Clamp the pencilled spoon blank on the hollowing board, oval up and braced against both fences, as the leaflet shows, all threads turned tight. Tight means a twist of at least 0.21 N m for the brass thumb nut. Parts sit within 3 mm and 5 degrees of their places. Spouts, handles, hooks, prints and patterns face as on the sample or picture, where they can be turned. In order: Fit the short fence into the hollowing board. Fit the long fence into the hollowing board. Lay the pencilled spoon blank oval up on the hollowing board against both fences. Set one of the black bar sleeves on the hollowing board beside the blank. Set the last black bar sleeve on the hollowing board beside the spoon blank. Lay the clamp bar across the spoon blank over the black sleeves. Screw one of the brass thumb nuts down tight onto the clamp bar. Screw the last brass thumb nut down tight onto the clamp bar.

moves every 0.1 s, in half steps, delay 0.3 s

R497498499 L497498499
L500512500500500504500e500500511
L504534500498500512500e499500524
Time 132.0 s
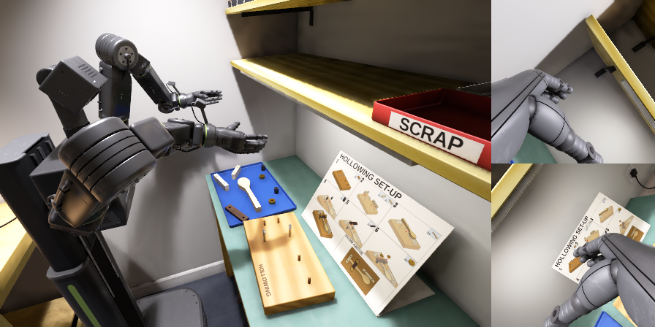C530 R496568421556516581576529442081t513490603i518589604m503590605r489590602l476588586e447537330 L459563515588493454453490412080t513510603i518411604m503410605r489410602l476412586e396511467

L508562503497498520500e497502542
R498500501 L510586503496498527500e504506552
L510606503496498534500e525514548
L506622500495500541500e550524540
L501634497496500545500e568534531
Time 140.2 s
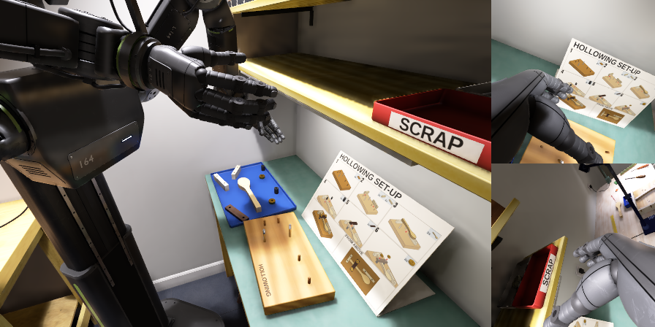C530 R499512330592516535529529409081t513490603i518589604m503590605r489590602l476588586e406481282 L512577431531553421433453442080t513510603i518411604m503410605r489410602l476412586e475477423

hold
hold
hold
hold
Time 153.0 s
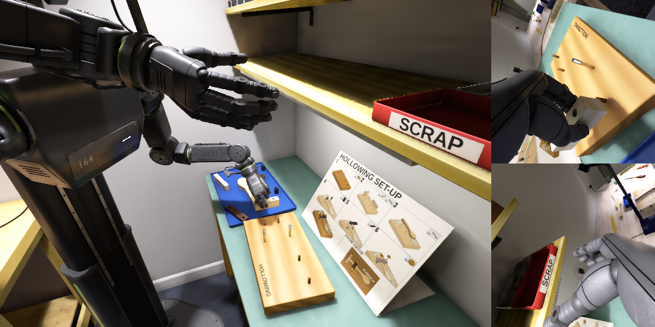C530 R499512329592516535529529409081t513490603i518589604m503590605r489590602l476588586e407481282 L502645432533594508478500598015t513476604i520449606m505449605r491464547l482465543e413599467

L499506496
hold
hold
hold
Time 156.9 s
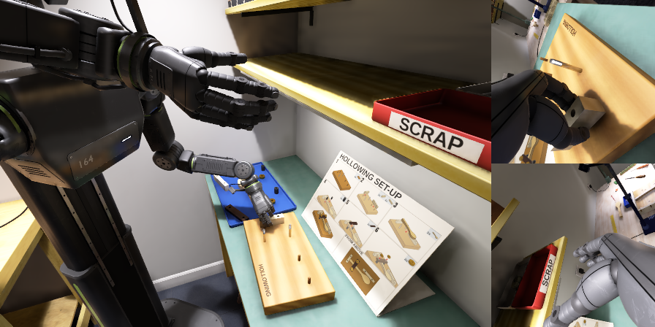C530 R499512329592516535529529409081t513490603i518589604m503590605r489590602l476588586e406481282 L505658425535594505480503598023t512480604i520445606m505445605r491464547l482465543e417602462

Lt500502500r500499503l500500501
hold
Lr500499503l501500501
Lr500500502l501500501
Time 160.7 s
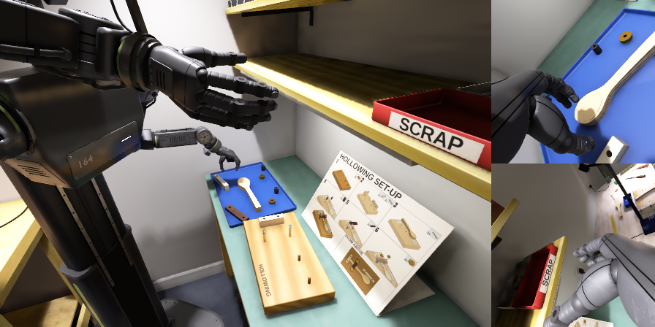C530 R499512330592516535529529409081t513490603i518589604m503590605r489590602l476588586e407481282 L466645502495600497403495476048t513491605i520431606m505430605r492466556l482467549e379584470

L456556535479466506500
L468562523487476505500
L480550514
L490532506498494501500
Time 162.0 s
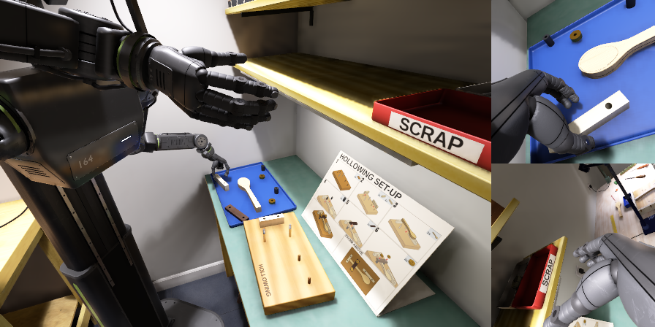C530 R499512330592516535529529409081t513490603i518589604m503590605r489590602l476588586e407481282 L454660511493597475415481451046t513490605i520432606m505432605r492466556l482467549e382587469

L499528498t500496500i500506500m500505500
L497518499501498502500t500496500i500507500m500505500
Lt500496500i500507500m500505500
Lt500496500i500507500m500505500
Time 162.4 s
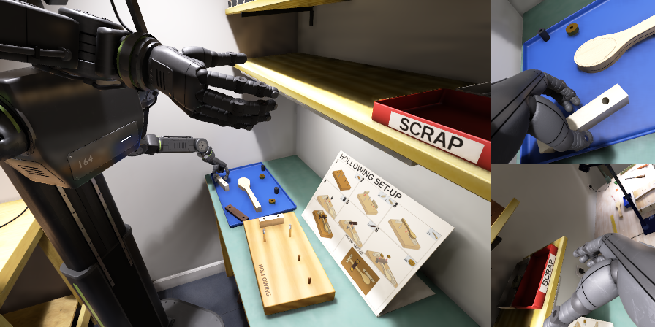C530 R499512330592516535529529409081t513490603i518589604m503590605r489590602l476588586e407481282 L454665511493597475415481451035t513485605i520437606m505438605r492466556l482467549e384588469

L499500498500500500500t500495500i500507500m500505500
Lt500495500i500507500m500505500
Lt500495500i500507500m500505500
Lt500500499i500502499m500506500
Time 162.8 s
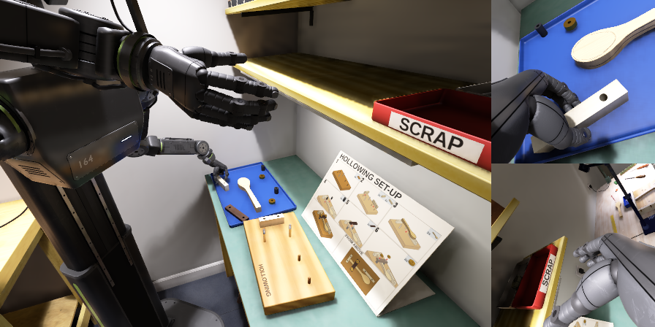C530 R499512330592516535529529409081t513490603i518589604m503590605r489590602l476588586e407481282 L454667511492597476415481450024t513481605i520446606m505444605r492466556l482467549e385589469

L498500501t500497499i500503498m500501499
Lt501490498i499507498m500503499r500500499
Lt501482496i499509497m500504497r500500497l501500498
L498496501t502479494i498511496m500507496
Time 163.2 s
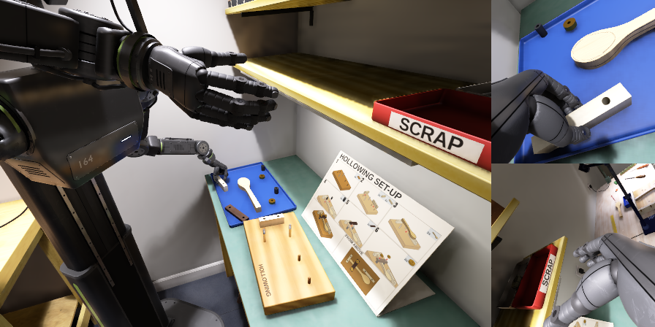C530 R499512330592516535529529409081t513490603i518589604m503590605r489590602l476588586e407481282 L454667511492597476415481451018t513480605i520450607m505449606r492466556l482467549e385589469

L498482501
L500464500i497511496r500500498l500500498
L506440498t503482495m499508497r500500498e480488497
L513420495r500500498l500500498
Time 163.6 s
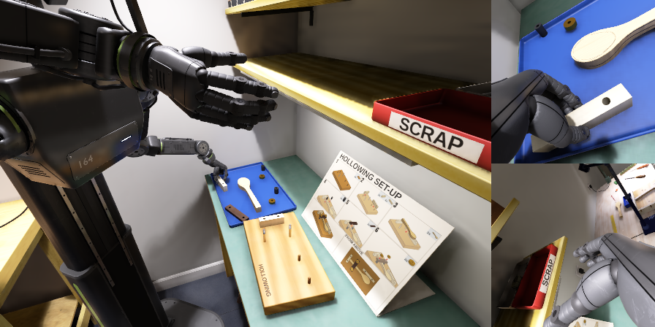C530 R499512330592516535529529409081t513490603i518589604m503590605r489590602l476588586e407481282 L454667511492597476415481451016t512478605i521451606m505449605r492466553l482467548e385589469

L536406488504502499500
L560402478506504498500r500500498l501499498
L589412469509508494500
L610430458512508491500e538508526
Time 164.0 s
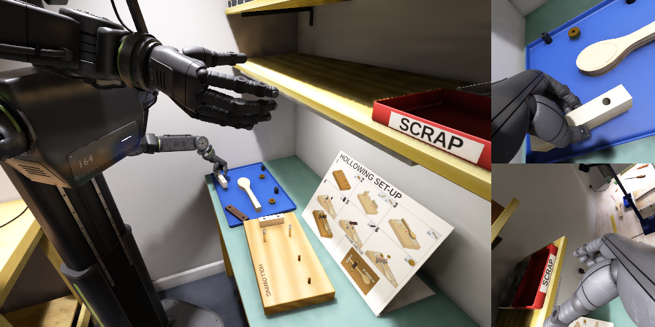C530 R499512330592516535529529409081t513490603i518589604m503590605r489590602l476588586e407481282 L455658511492597476415481451015t512478605i520451606m505449605r492467551l482467546e382587469

L626454448515508490500m500507497r500499498l500500499e553518520
L632470441516508487500
L631482433518508484500
L630488427517508483500
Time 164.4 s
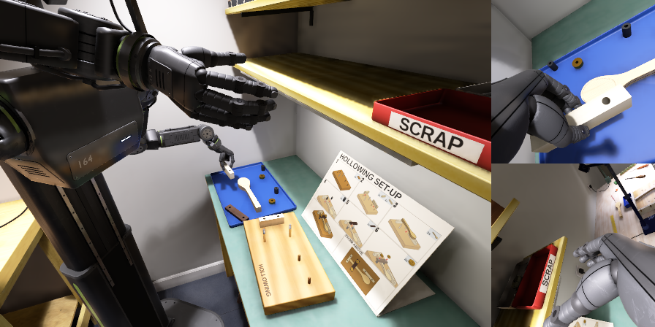C530 R499512330592516535529529409081t513490603i518589604m503590605r489590602l476588586e407481282 L469645506494598481413486453015t512478605i520451606m505449605r492467550l483466544e386588472

L628490421516508481500
L624490417514508481500
L617490411512510482500
L613490404509510484500
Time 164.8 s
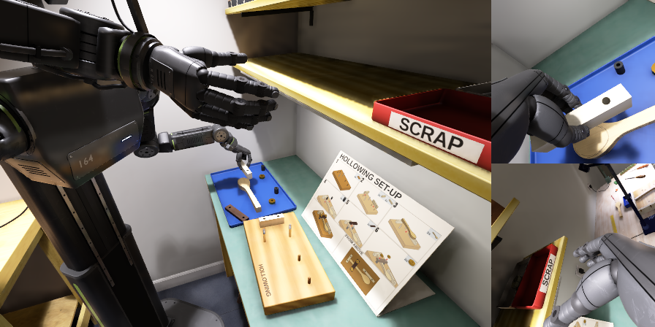C530 R499512330592516535529529409081t513490603i518589604m503590605r489590602l476588586e407481282 L491642496501600491410497456015t512478605i520451606m505449605r492466548l482466544e399595470

L605490396505510485500e576528457
L598492388503508486500e572520465
L591492382500508489500
L583492377497510493500
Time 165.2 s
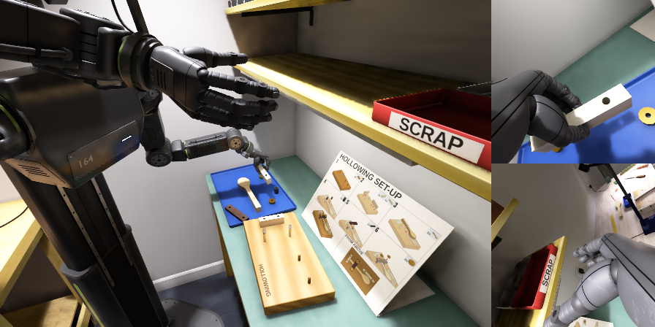C530 R499513330592516535529529409081t513490603i518589604m503590605r489590602l476588586e407481282 L510641482509599497408507460015t512478605i520451606m505449605r492466548l482466544e412601462

L571492371494510496500e570510466
L563492365492510501500e568506465
L552490361491510504500e566502472
L543490358488510509500e565498470
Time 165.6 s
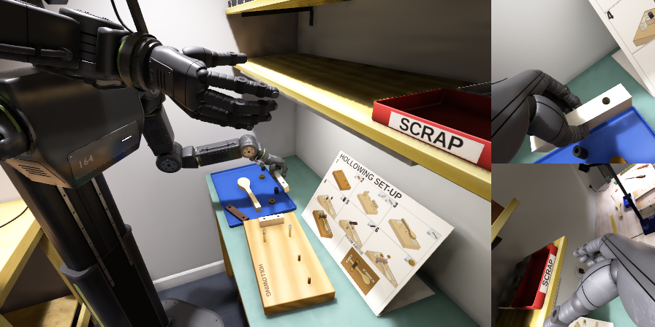C530 R499512330592516535529529409081t513490603i518589604m503590605r489590602l476588586e407481282 L525640464514599496407512465015t512478605i520451606m505449605r492466548l482466544e423603456

L531490356487510511500e563496462
L522492354488512513500e564494466
L513492353487512516500e563492462
L506492351488512520500e564488466
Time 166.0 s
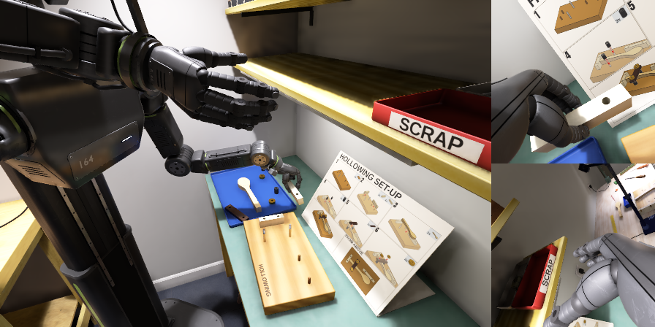C530 R499512329592516535529529409081t513490603i518589604m503590605r489590602l476588586e406481282 L533639444512599491406509469015t512478605i520451606m505449605r492466548l482466544e431603452

L498490353488512520500e567484467
L489492352491512521500e564482466
L480496353493510520500e563480464
L477500354495510519500e562478460
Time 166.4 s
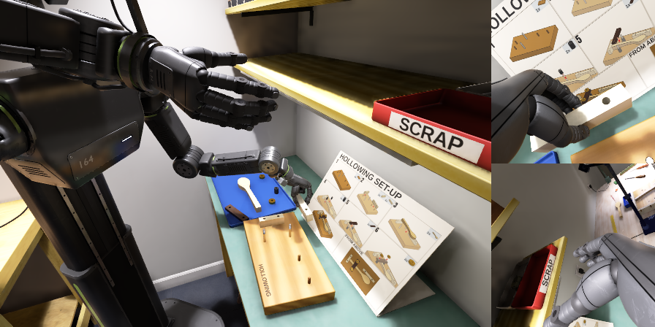C530 R499513329592516535529529409081t513490603i518589604m503590605r489590602l476588586e406481282 L536639421503599484403499474015t512478605i520451606m505449605r492466548l482466544e440602447

L473510360496510517500e560476466
L470522370497510514500e558474468
L471538393497508510500e545478473
L475548420e534482476
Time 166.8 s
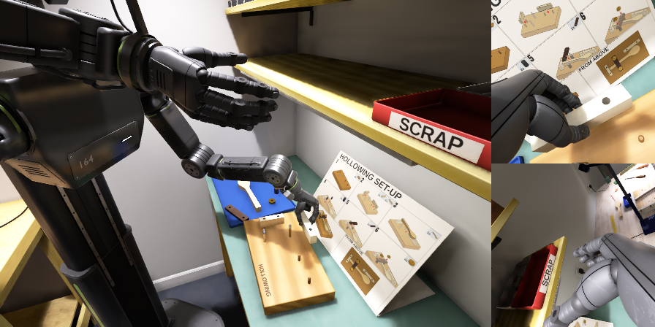C530 R499513329592516535529529409081t513490603i518589604m503590605r489590602l476588586e406481282 L533638394490598481403486480015t512478605i520451606m505449605r492466548l482466544e452599440

L482552449e524486484
L487548473e515490490
L493534488
hold
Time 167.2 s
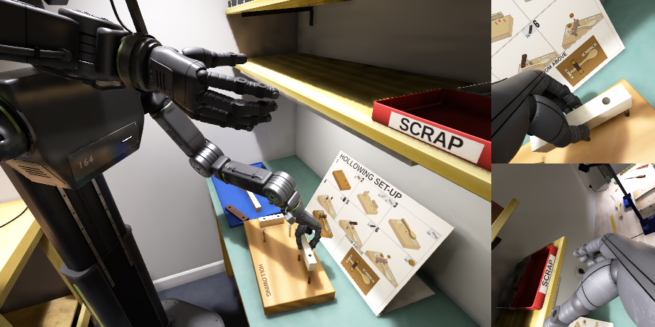C530 R499513329592516535529529409081t513490603i518589604m503590605r489590602l476588586e406481282 L530643378485597481403482484015t512478605i520451606m505449605r492466548l482466544e458596436

hold
L498500501
hold
hold
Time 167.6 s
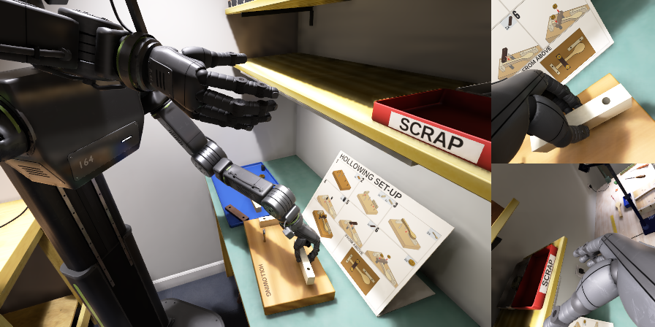C530 R499512329592516535529529409081t513490603i518589604m503590605r489590602l476588586e406481282 L528650375484597480403481485015t512478605i520451606m505449605r492466548l482466544e460595435

L500498504499496496500
L500500506496490491500
L500502506496486489500
L500506504496490491500
L499508503498494494500
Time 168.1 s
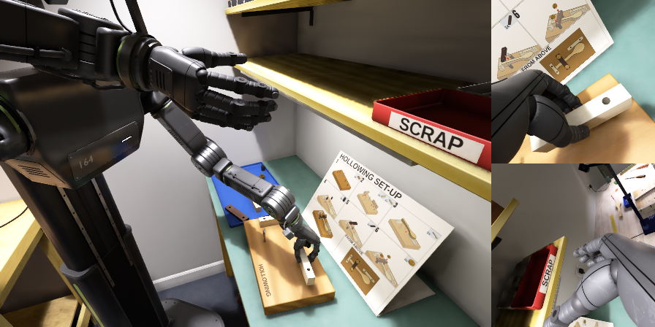C530 R499513329592516535529529409081t513490603i518589604m503590605r489590602l476588586e406481282 L529650375486597479403483483015t512478605i520451606m505449605r492466548l482466544e459595435

L499512503
L498512501
L498514501
L498514501
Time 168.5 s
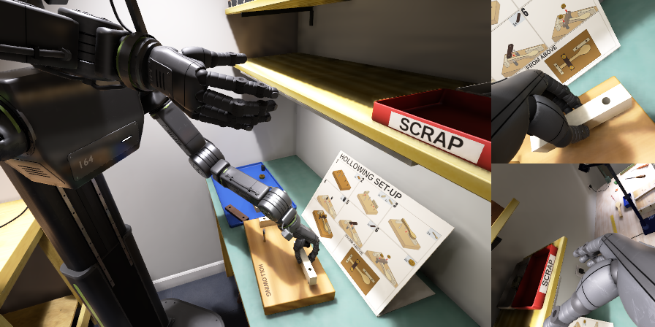C530 R499512329592516535529529409081t513490603i518589604m503590605r489590602l476588586e406481282 L529651375491597477403486479015t512478605i520451606m505449605r492466548l482466544e457596435

L496514501
L496514501
L498514501
L499516503t503481494r500499499l500499499
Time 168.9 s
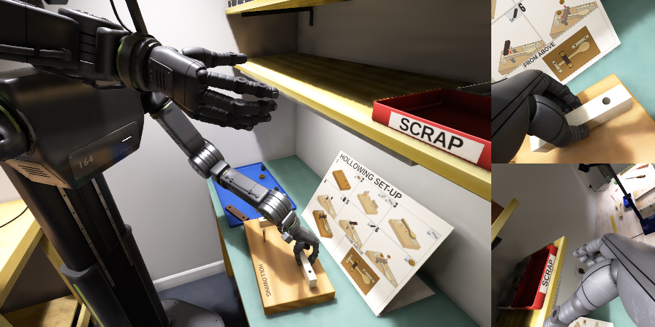C530 R499512329592516535529529409081t513490603i518589604m503590605r489590602l476588586e406481282 L529653375491597477403486479015t513478605i520451606m505449605r492466548l482466544e457596435

L499516503
L498514501
L498514501
hold
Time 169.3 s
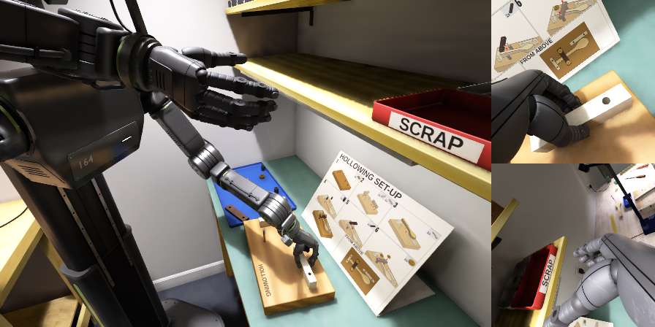C530 R499512329592516535529529409081t513490603i518589604m503590605r489590602l476588586e406481282 L529656375491597477403486479015t513478605i520451606m505449605r492465547l482465543e457597434

hold
hold
hold
L498498501
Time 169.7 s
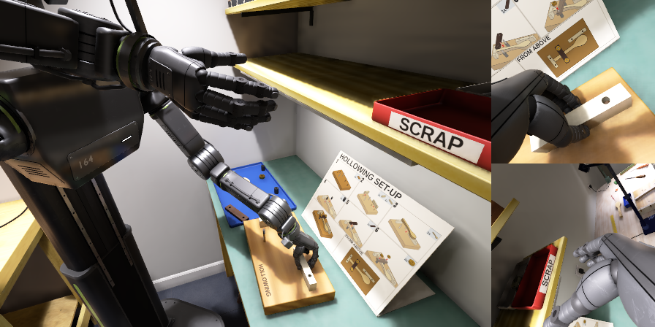C530 R499512329592516535529529409081t513490603i518589604m503590605r489590602l476588586e406481282 L529657375491597477403486479015t513478604i520451606m505449605r492465547l482465543e457597433

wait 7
Lt502485496i498510497m500506498r500499500
L498500501t501494499i499504499m500502499
L496502501t500501500i500499500m500499500r500501500
Lt500501500m500499500r500501500
Lt500502500i500498500m500498500
Lt500502500i500498500m500498500
Lt500505500i500494500m500494500r500500501l500500501
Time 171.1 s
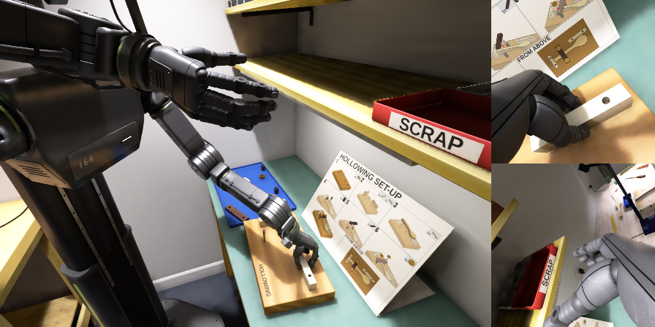C530 R499512329592516535529529409081t513490603i518589604m503590605r489590602l476588586e406481282 L529657375491597477403486479017t513479605i520450606m505448605r492464547l482465543e457597433

Lt500509500i499486499m500489500r500501503l500501502
Lt500513500i499483499m500485500
Lt500509500i500488499r500501505l500502505
Lt500503500l500500503
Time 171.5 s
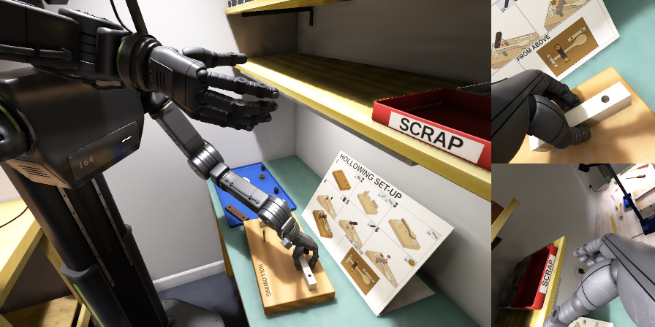C530 R499513329592516535529529409081t513490603i518589604m503590605r489590602l476588586e406481282 L529658375491597477403486479023t513481605i520446606m505445605r492465547l482465543e457597433

Ll500500502
Lr499500503l501500503
L496498501
L496494500l500500501
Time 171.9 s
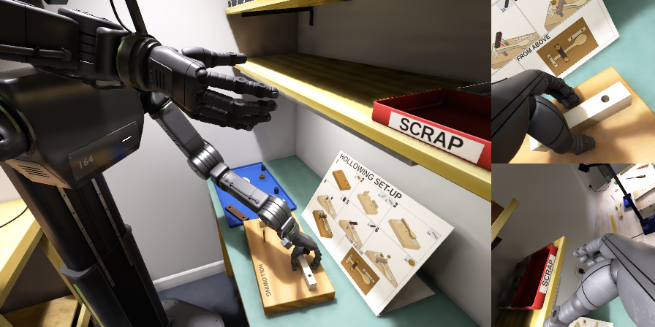C530 R499512329592516535529529409081t513490603i518589604m503590605r489590602l476588586e406481282 L529658375491597477403486479048t513492605i520431605m505431606r492467552l482467547e457597433

L496476501l500500501
L501452504
L503424518502500499500
L501408536506500498500
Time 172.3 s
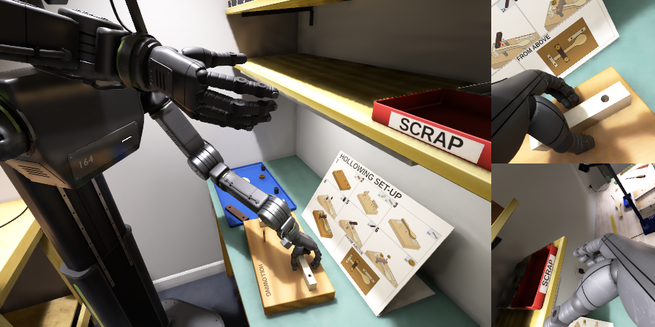C530 R499512329592516535529529409081t513490603i518589604m503590605r489590602l476588586e406481282 L528657375491597477403486479048t513491605i520431605m505430606r491467555l482467549e456597434

L498410570512498491500
L493426602517498483500
L489450629518496476500e472500608
L482474645519496471500e457496620
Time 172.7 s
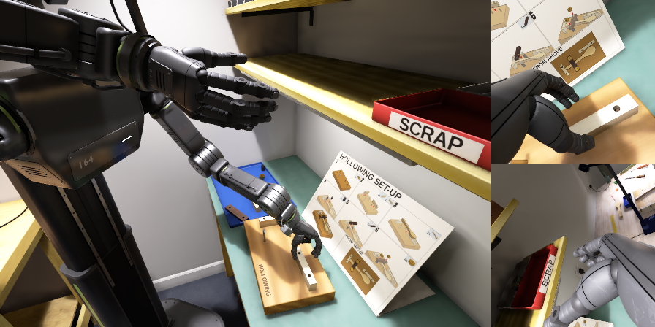C530 R499513329592516535529529409081t513490603i518589604m503590605r489590602l476588586e406481282 L529645380493598479403488478048t513491605i520431605m505430606r491467555l482467550e456597440

L476492651518494469500e446490625
L472502651517494467500
L465508651516496470500
L460510649516496474500
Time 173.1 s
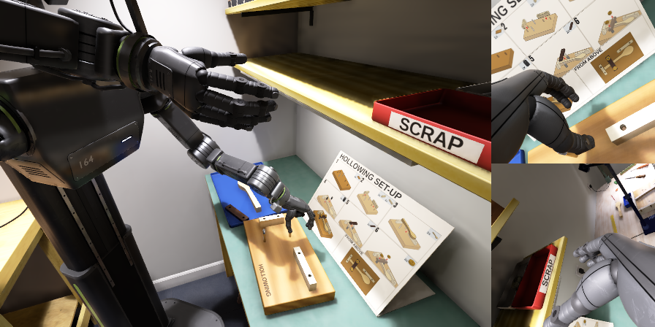C530 R499512329592516535529529409081t513490603i518589604m503590605r489590602l476588586e406481282 L527639401507599489403504475048t513491605i520431605m505430606r491467555l482467550e450597457

L455510647515496483500
L452510644515496490500e444446604
L446510642517496500500
L444510641519496510500
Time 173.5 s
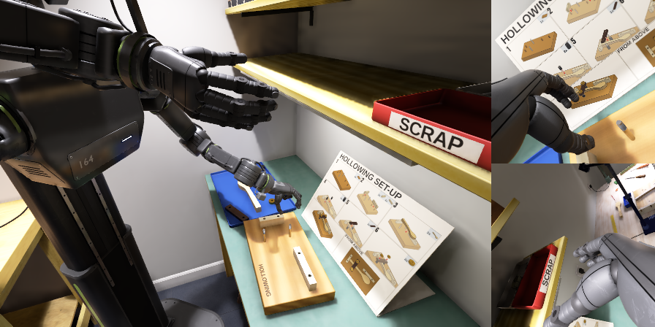C530 R499512329592516535529529409081t513490603i518589604m503590605r489590602l476588586e406481282 L523640422521598496405519474048t513491605i520431605m505430606r491467555l482467550e442594472

L438510636521496520500
L435510633524494527500
L431510630527494535500e498416570
L427512626529492540500e506416560
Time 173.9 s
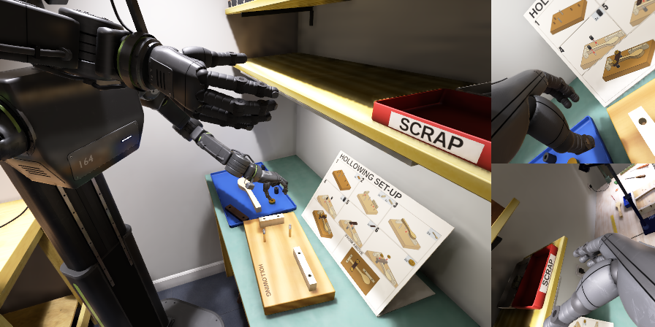C530 R499512330592516535529529409081t513490603i518589604m503590605r489590602l476588586e406481282 L513642448519598507406520474048t513491605i520431605m505430606r491467555l482467550e432582491

L423520621531492541500e510426548
L421532615533492541500
L426548600531494535500
L434560584526494528500
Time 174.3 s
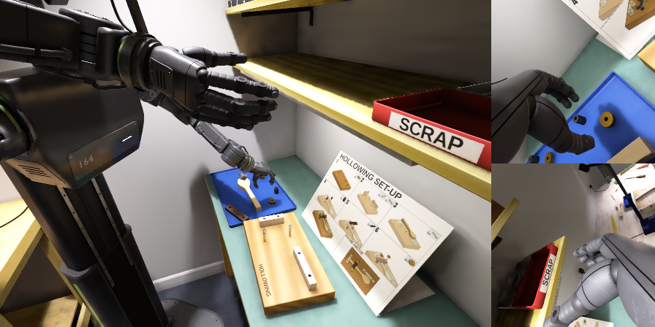C530 R499512330592516535529529409081t513490603i518589604m503590605r489590602l476588586e406481282 L503644466503598519404508473048t513491605i520431605m505430606r491467555l482467550e431572499

L450568558518496519500
L466566535
L482548516
L490526506503500501500
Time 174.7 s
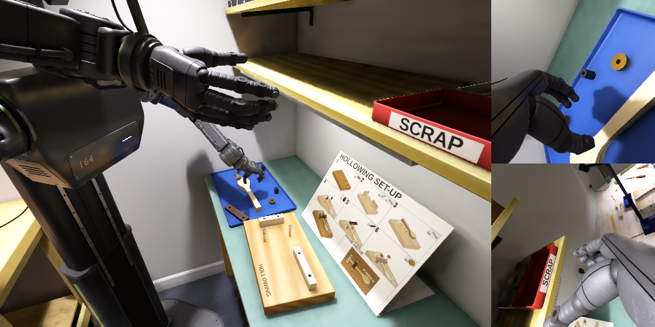C530 R499512330592516535529529409081t513490603i518589604m503590605r489590602l476588586e406481282 L492651482484593534405495470048t513491605i520431605m505430606r491467555l482467550e431565503

L496510501
hold
L497500499
hold
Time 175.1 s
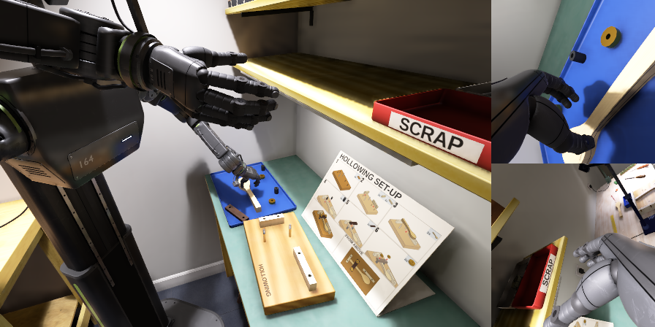C530 R499512330592516535529529409081t513490603i518589604m503590605r489590602l476588586e406481282 L489659485481591537405493469048t513491605i520431605m505430606r491467555l482467550e429570501

L497500499t500498500i500502500m500503500
L497510499t500496500i500505500m500505500
L496522500500498500500t500496500m500505500
L496534500t500496500i500505500m500505500
L497538497t500496500i500505500m500506500
L497536497t500496500i500505500m500505500
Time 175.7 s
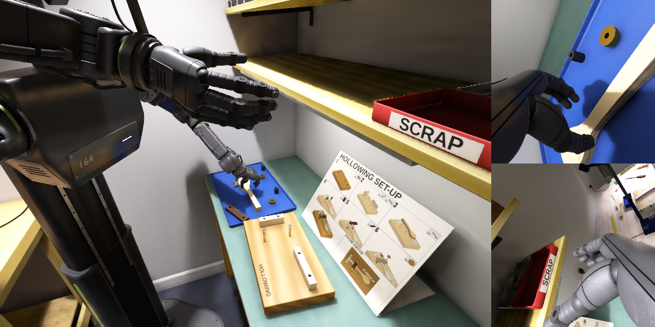C530 R499512330592516535529529409081t513490603i518589604m503590605r489590602l476588586e406481282 L489659485481591537405493469044t513489605i520432605m505433606r491467555l482467550e429571501

L497530499t500495500i500505500m500506500
L497520499t500495500i500506500m500506500
Lt500495500i500506500m500506500
Lt500495500i500506500m500506500
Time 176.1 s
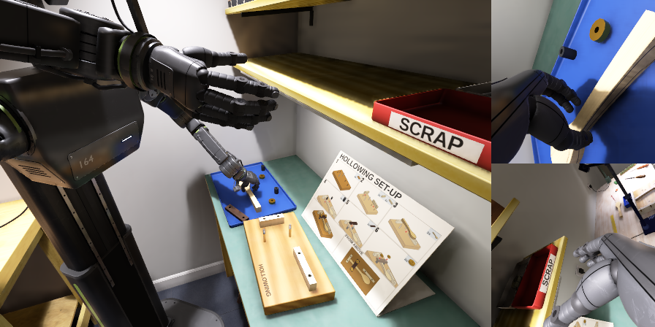C530 R499512330592516535529529409081t513490603i518589604m503590605r489590602l476588586e406481282 L489665485481591537405493468033t513485605i520439605m505439606r491467555l482467550e428575498

Lt500494500i500506500m500506500
Lt500495500i500506500m500506500
Lt500499500i500506500m500501500
Lt500492498i499503499m500504498
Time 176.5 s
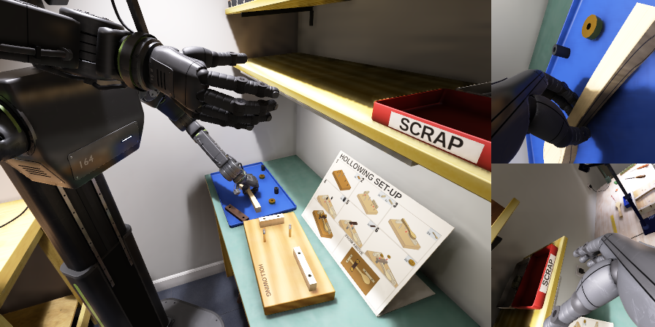C530 R499512330592516535529529409081t513490603i518589604m503590605r489590602l476588586e406481282 L488668485481591537405493468021t513479605i520445606m505446606r491467555l482467550e428577496

Lt501484495i498505497m500506496r500500498l500500498
Lt502476492i498508496m500510495
Lt502478492r500500497l501500498
L498496501i499510497l501499498
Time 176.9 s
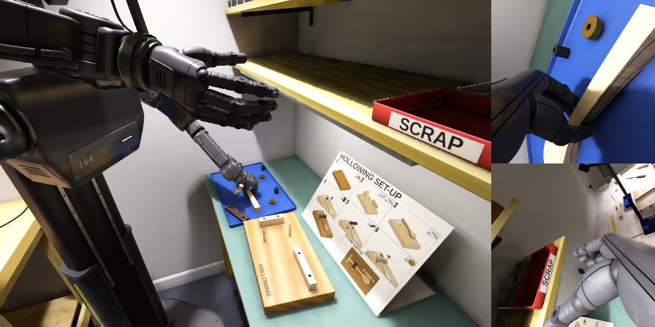C530 R499512330592516535529529409081t513490603i518589604m503590605r489590602l476588586e406481282 L488668485481591537405493468017t513479605i521450606m505449606r491467555l482467550e428577496

L498482501t502480493r500500498
L497462499r500500498l500500498
L493438494500504500500e509452533
L489418489500508500500m499511495r500500498l500500498e512434542
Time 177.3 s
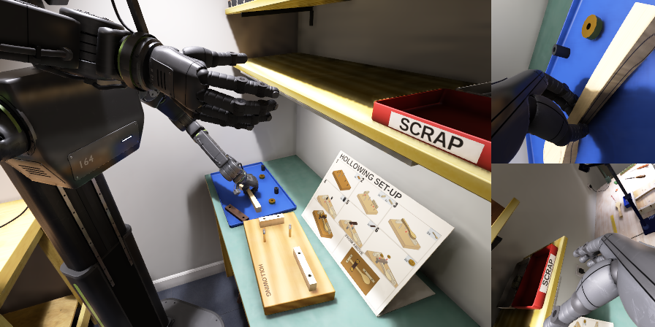C530 R499512330592516535529529409081t513490603i518589604m503590605r489590602l476588586e406481282 L488668485481591537405493468014t513476604i520449605m506449605r491467553l482467548e428577496

L480414482501520497500e514420546
L472420472499534496500r500499498l500499498
L463432465498544494500
L458444459496550495500
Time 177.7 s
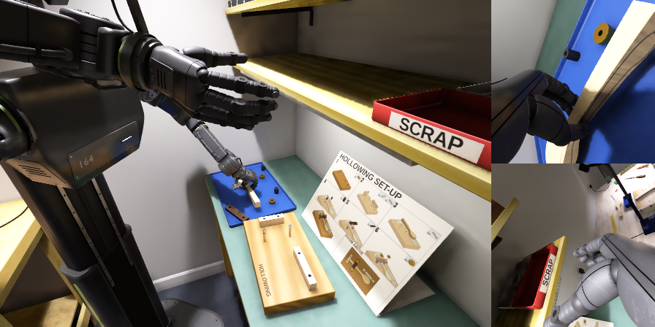C530 R499512330592516535529529409081t513490603i518589604m503590605r489590602l476588586e406481282 L488660485482591537405493470014t513476604i521449606m506449606r491467551l482467546e428571501

L454456454496552495500r500499498l500499499
L452464450496552495500
L453472446494552496500
L453478446494552496500e526456507
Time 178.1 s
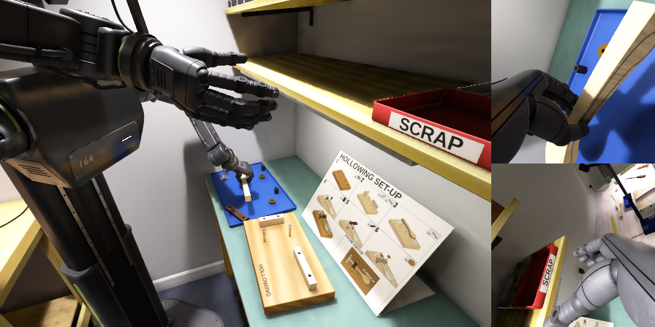C530 R499512330592516535529529409081t513490603i518589604m503590605r489590602l476588586e407481282 L484649480492592539401496490014t513476604i521449606m506449606r492466549l482466544e430557507

L452482444494552496500e537464501
L452486444494552496500e544468498
L453490441495552498500e542476496
L456492442496552500500e531484496
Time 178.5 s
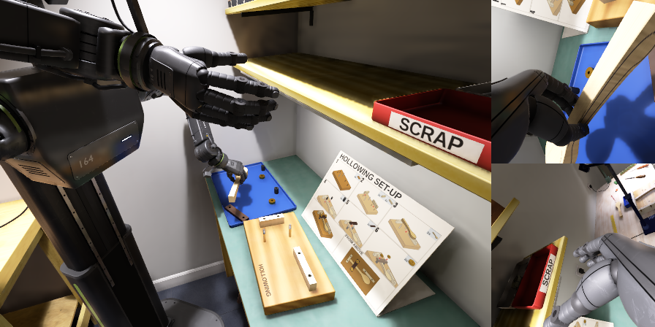C530 R499512330592516535529529409081t513490603i518589604m503590605r489590602l476588586e407481282 L477644472506593537402499519014t513476604i521449606m506449606r492465547l481465543e433548510

L457492440496552500500
L459492439496552500500
L462494437496552500500
L466494436496552501500
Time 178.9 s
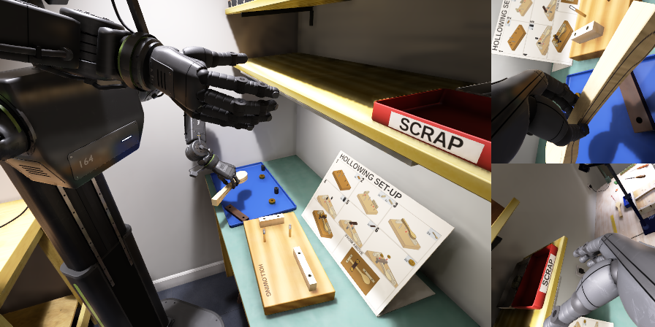C530 R499513330592516535529529409081t513490603i518589604m503590605r489590602l476588586e407481282 L471642463517593531411501546014t513476604i521449606m506449606r492465547l481465543e439544510

L470494435496552501500
L474492433496552501500
L477492432496552501500
L483494429496552501500
